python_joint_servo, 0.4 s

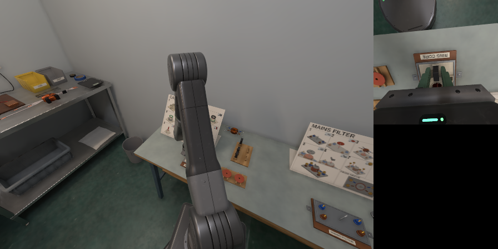R joints -33 50 104 0 26 43, 440 170 61, 0 -1 -100, 17 99 -1, 25. Torso joints 538. Base. Camera -88 29 789, 73 24 -64, 32 -95 0
arm.servo_j([-0.578, 0.881, 1.813, -0.009, 0.452, 0.755])
arm.gripper.move(0.025)
torso.move(0.538)
base.move(0.000, 0.000, 0.000)

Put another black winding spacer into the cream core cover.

arm.servo_j([-0.573, 0.827, 1.815, -0.008, 0.504, 0.748])
